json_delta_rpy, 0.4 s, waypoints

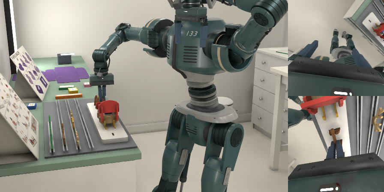R 264 -387 104, 0 0 -100, 91 -40 0, 5. L 237 166 431, 0 0 -100, 0 -100 0, 110. Base. Camera 1205 1122 620, -60 -75 -27, -78 62 -1

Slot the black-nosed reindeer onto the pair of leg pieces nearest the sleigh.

{"right": {"position": {"x": 0.2, "y": 0.1, "z": -10.2}, "rotation": {"roll": 0.3, "pitch": 0.3, "yaw": -0.3}, "grip": 0.00}, "base": {"forward": -0.1, "left": -0.1, "turn_left": 0.0}}
